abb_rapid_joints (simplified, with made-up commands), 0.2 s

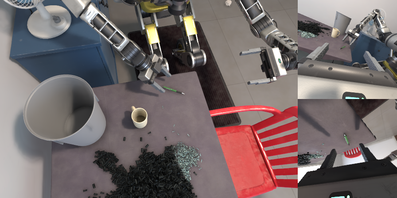R joints -30 129 8 130 139 -5 141, 409 -179 639, 42 57 -71, -80 59 0, 72. L joints 45 31 -20 79 125 -88 125, 483 121 739, -14 -99 -7, -98 13 17, 110. Torso joints 63. Camera 749 -343 1333, -37 10 -92, 27 96 0
T_ROB_R: MoveAbsJ [-29.9,129.2,8.5,130.1,138.8,-5.2,140.6], v10, fine, tool0;
T_ROB_R: g_MoveTo 71.8;
T_ROB_L: MoveAbsJ [45.4,31.0,-20.1,78.8,124.7,-88.1,125.0], v10, fine, tool0;
T_ROB_L: g_MoveTo 110.0;
Set_torso [62.8];

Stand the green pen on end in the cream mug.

T_ROB_R: MoveAbsJ [-36.1,130.1,9.8,129.1,137.8,-1.1,139.6], v150, fine, tool0;
T_ROB_R: g_MoveTo 31.8;
T_ROB_L: MoveAbsJ [45.3,31.0,-20.1,78.8,124.7,-88.1,124.9], v10, fine, tool0;
